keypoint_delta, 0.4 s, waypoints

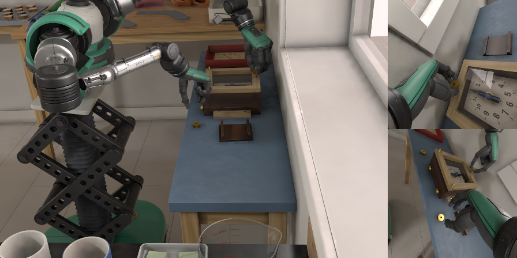R -39 617 1344, 0 100 0, 76 0 65, 35, tips 15 22 124, 24 72 126, 6 72 125, -10 41 66, -21 39 60. L 168 579 1491, 0 100 0, -64 0 77, 16, tips 15 -30 124, 24 -62 125, 6 -61 125, -10 -43 56, -22 -42 51. Base. Camera 1552, -3 47 88, 100 7 0

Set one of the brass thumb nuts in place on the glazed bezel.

R500500500503500503496500497t500500500m500500500r500500500l500500500 L500507499510499489491499512t502487496i498508497m500506498r500501500l500500500 B500500500
